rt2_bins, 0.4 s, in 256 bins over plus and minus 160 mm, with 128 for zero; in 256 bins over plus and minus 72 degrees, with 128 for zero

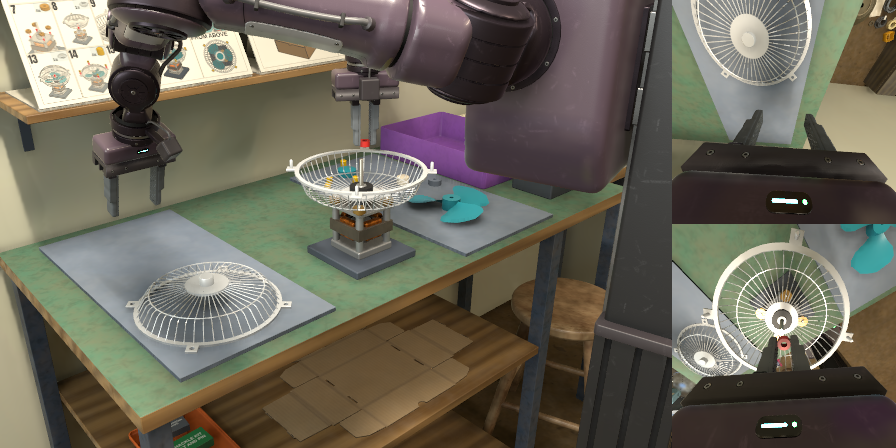R 423 -110 238, 0 1 -100, -70 -71 -1, 18. L 609 258 197, 29 -7 -96, 23 97 0, 60. Base. Camera -218 866 589, 54 -74 -41, -81 -58 -1

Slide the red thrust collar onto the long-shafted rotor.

0 132 127 124 128 128 128 255 128 128 128 128 128 128 116 128 128 128
